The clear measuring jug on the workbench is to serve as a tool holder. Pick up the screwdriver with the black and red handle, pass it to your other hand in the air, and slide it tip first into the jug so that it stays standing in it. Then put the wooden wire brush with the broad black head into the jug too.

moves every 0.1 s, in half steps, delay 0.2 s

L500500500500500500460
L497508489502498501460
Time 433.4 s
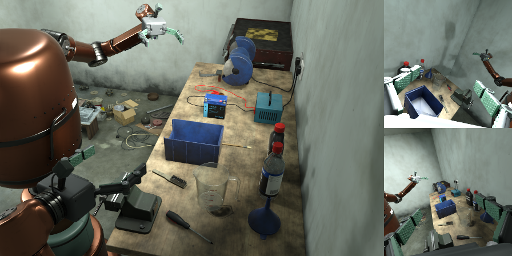C536 R456627397548512587587495452138e360674362 L474626571538515409408492461138e380669642

L496520470504496501460
L493540444508494502460
L491556419510492503460
L492566402512490503460
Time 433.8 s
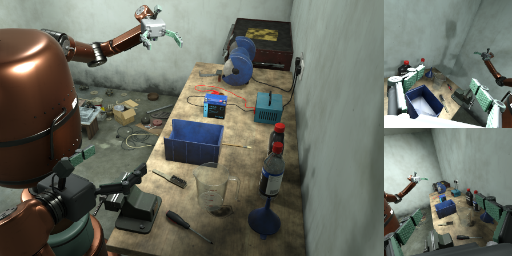C536 R456627397548512587587495452138e361674362 L473629566540517410409493459114e379670641

L494570396513490506460
L496570395513490506460
L498570396513490506460
L500570394513490504468
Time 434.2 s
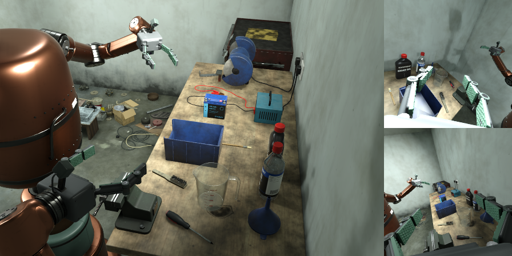C536 R456627397548512587587495452138e361674362 L472641548545525414412494453077e378669642

L502570395513490504500
L505570393513490506500
L507570394512490508500e595470487
L509570394512490508500e606504461
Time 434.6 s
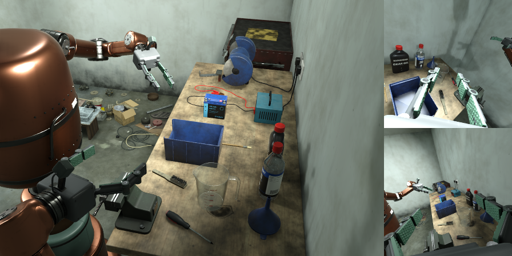C536 R456627397548512587587495452138e360674362 L473654528549533419416495447046e387662643

L510570397512490508500e605542436
L512568396513490506500
L514568396512488508500
L517570395512488508500
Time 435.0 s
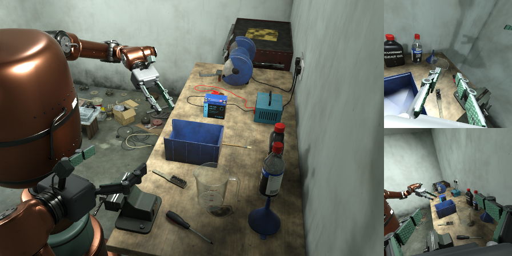C536 R456627397548512587587495452138e361674362 L474667509552541425419496441046e406668634

L516570397512488508500
L518572397514490508500
L520572398514490508500
L520572398512490510500
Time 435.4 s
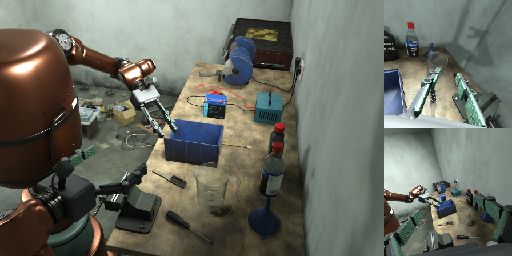C536 R456627396548512587587495452138e360674362 L478680490556548432424497435046e419682613

L522574398512490510500
L524574399512490510500
L525576401512490510500
L527576402512488510500
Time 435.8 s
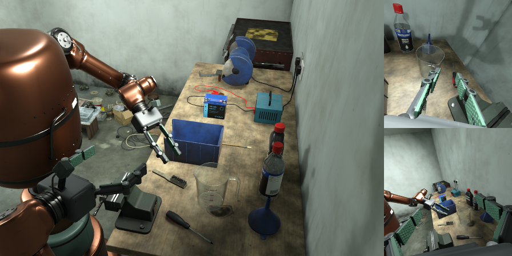C536 R456627396548512587587495452138e360674362 L482694471556556439428498431046e427690590

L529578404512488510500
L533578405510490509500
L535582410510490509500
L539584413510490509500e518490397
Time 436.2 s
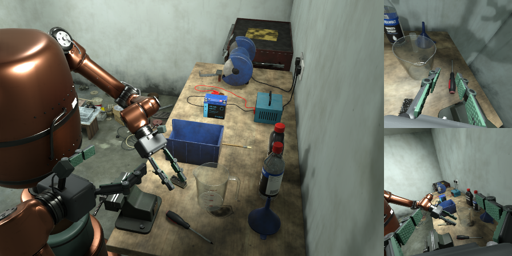C536 R456627396548512587587495452138e360674362 L487708453557563447433499426046e430693569

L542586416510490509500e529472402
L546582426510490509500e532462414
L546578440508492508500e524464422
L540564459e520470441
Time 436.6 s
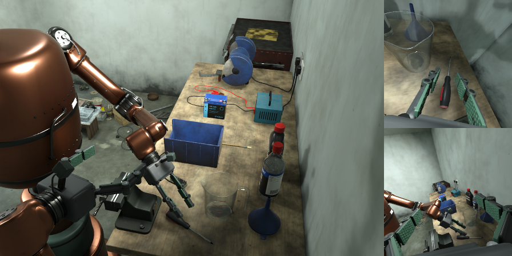C536 R456627396548512587587495452138e360674362 L495723437556569455438500422046e435690551

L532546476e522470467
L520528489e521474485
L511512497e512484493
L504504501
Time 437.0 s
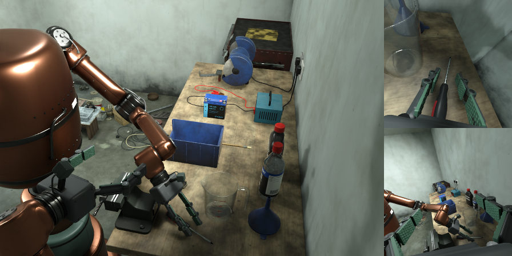C536 R456627396548512587587495452138e360674362 L501732431556572458439500421046e439684543

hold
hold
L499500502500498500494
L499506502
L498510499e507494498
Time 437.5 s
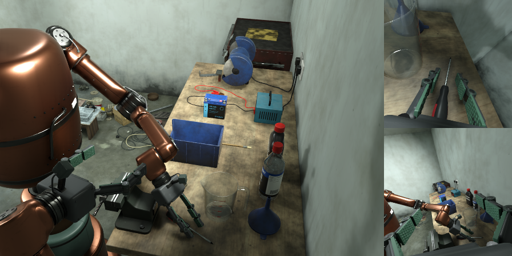C536 R456627396548512587587495452138e360674362 L501733431556572458439500420045e439683543

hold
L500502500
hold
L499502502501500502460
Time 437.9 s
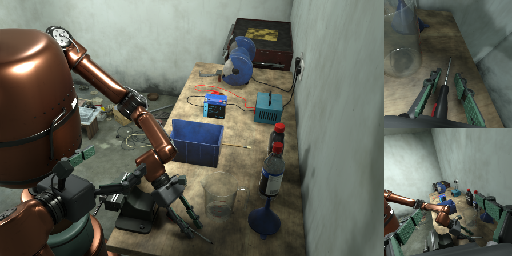C536 R456627396548512587587495452138e360674362 L501734431556572458440500420040e440683543

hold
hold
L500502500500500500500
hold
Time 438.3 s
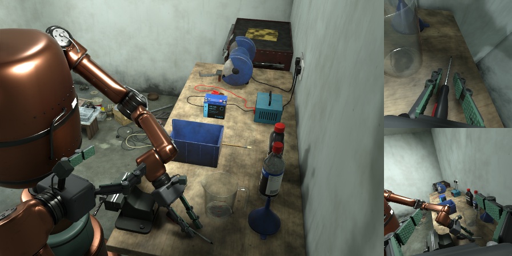C536 R456627396548512587587495452138e361674362 L501734431555572459440500420025e440682543

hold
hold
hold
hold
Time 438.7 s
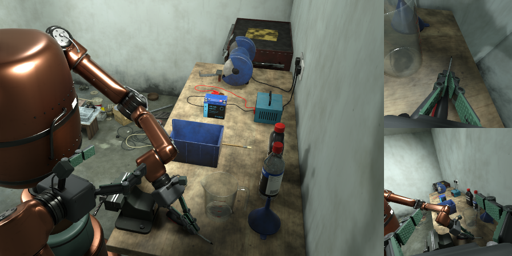C536 R456627396548512587587495452138e360674362 L501735431555572459440500420005e440682543

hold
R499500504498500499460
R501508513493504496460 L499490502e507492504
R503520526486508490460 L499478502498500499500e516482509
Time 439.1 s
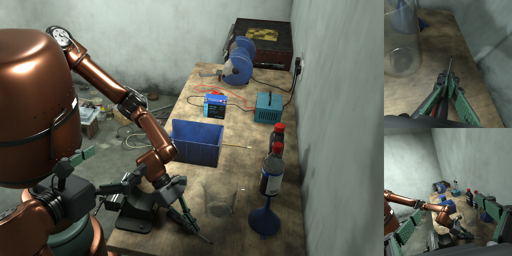C536 R456627396548512587587495452138e360674362 L501735431555572459440500420004e440682543

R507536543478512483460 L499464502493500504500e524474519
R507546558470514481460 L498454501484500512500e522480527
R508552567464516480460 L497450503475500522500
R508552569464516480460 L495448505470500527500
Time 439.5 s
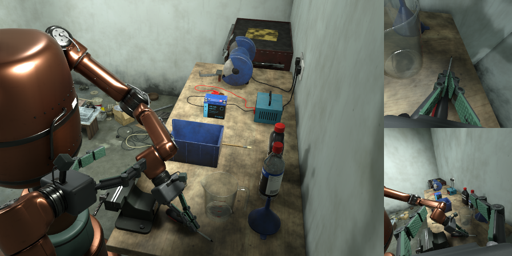C536 R457633403555518581583481448108e357678364 L501729431554572456440495420004e443679545

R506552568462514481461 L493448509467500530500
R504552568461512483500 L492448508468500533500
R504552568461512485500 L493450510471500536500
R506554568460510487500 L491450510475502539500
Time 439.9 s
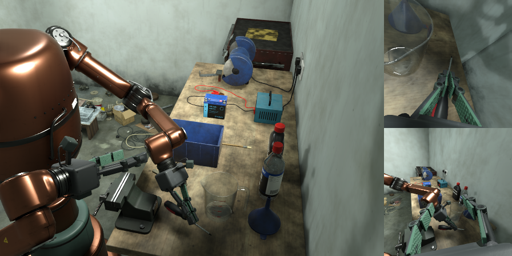C536 R458643416566529570574459447071e351682365 L500720432541570442444469423004e444680553

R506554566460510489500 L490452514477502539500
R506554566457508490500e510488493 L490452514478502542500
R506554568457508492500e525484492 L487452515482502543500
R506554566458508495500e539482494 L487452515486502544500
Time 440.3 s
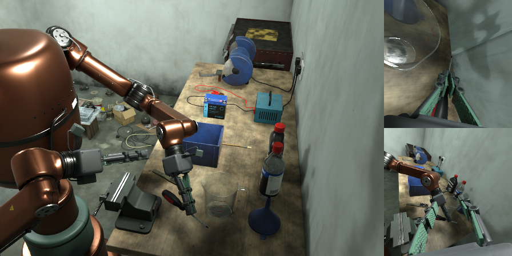C536 R460653428573540556567440456060e349681364 L498711434523568431454445430004e444680557

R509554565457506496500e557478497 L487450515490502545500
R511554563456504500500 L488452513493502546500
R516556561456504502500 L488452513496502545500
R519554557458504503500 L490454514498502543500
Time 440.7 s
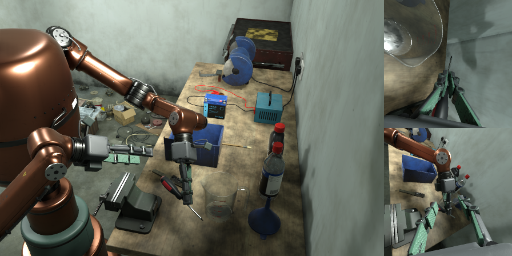C536 R461663440576551540563428471060e359678364 L496702437503567425471429436004e445678556

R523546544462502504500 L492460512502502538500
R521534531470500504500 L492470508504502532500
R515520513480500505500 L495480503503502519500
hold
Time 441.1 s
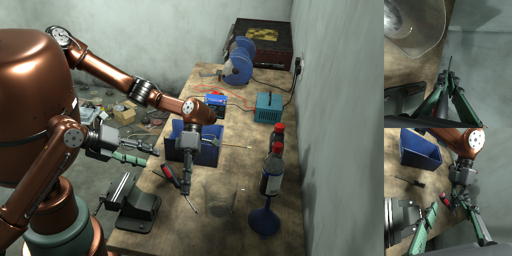C536 R465672449576560525564424488060e375675368 L494695439485565426489424436004e449672552

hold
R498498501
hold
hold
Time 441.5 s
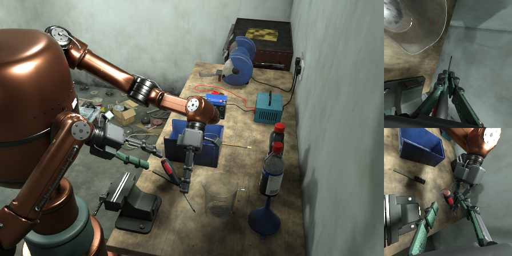C536 R466673449575562523565425491060e378674369 L494694439483565426491424435004e449671551

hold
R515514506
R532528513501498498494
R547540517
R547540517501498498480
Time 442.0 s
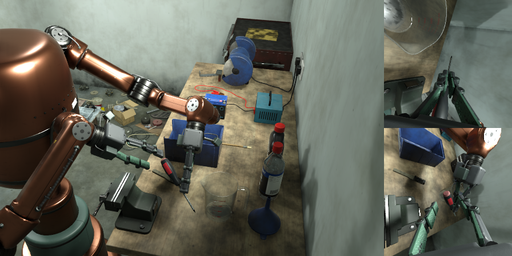C536 R469675450575562523565425491060e378675370 L494694439483565426491424435004e449671551

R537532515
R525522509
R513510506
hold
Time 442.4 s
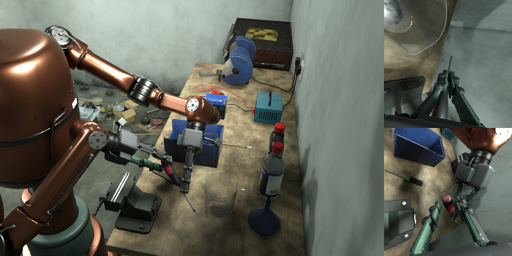C536 R476681453575561524565424492040e380678373 L494694439483565426491424435004e449671551

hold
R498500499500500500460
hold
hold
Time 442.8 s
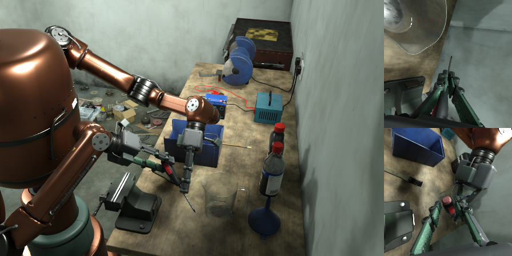C536 R477682453575561524564424492039e380678373 L494694439483565426491424435004e449671551

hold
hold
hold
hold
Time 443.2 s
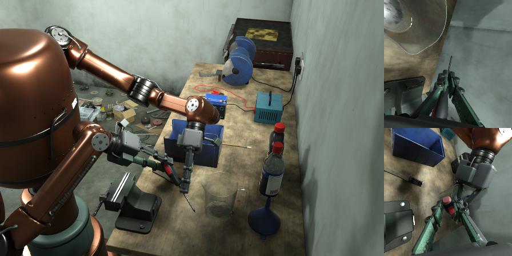C536 R477682453575561524564424492028e380678373 L494694439483565426491424435004e449671551

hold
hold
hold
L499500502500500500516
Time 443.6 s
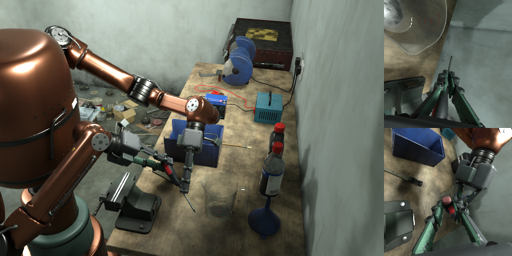C536 R477682453575561524564424492028e380678373 L494694439483565426491424435004e449671552

hold
hold
hold
hold
hold
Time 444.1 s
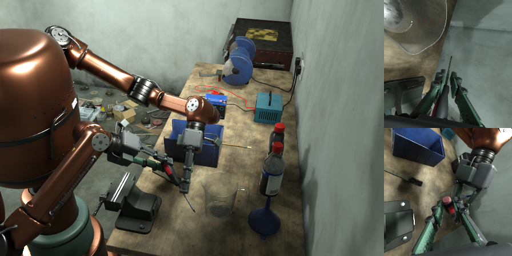C536 R477682453575561524565424492028e380678373 L494694439483565426491424436022e449671552

L504492507500500500538
L514478525
L525464553
L528454585
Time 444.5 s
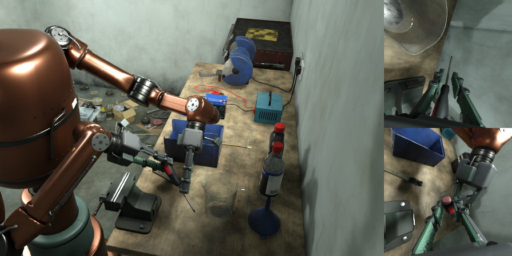C536 R477682453575561524565424492028e380678373 L495693441483565426491424435030e450671552

R499494502 L516462606499500496500e497504578
R496484501e505500504 L492478618495498488500
R501470502502502501500 L466508613493498479500
R512460508506504502500 L448528604493496471500
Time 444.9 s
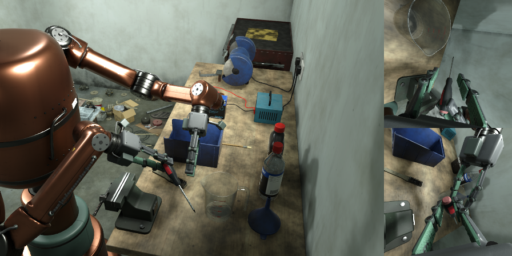C536 R477681453575561524565424492028e381678373 L498686458485565425489424436060e449671566

R528454512512508503500 L437542591494496463500
R540456511517512505500 L432550579496496462500
R545458510519514505500 L431554570499496460500
R547462511519514505500 L433552562501496461500e398548590
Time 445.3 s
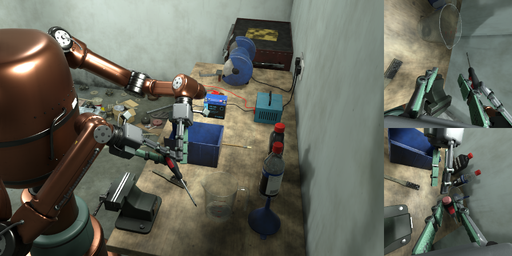C536 R481674455575561525566426484028e387677376 L488693476502563423475425438060e435683589

R546464513521514506500 L434552556502494461500
R546464513521514508500 L437548553504494462500
R549464511521514508500 L443546548506494462500
R549466511521514508500 L447542548510494463500
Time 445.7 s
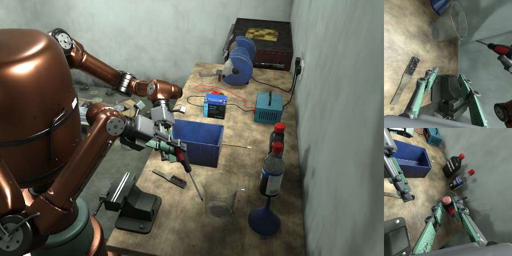C536 R490667457574562526567433469028e396675382 L476702487521562424460435436060e416691605

R551468512521514506500 L450540544512494464500
R551468512521516506500e539492540 L455536542517494463500
R551470512519516505500e538492542 L458532540518494464500
R551472512519516507500 L462528539520494466500
